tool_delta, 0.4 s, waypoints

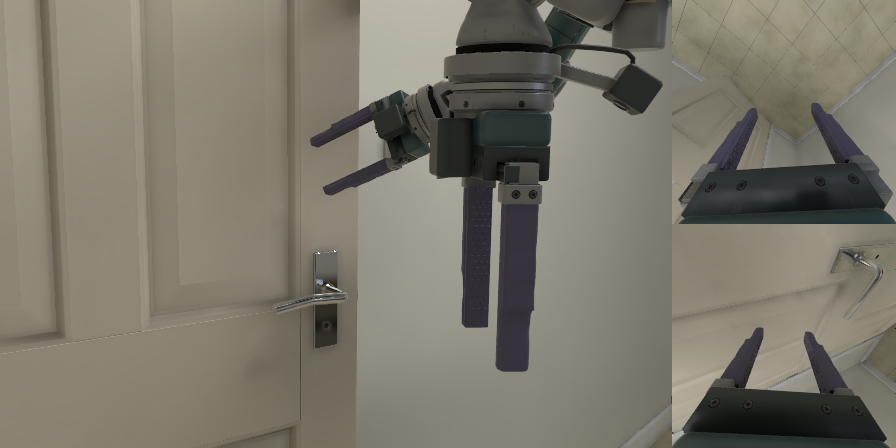R -12 52 957, -82 42 39, 26 88 -39, 60. L 102 130 446, 0 100 0, 4 0 -100, 80. Camera 1269, 0 14 99, 100 0 0

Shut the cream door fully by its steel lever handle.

R509535516 L500500538
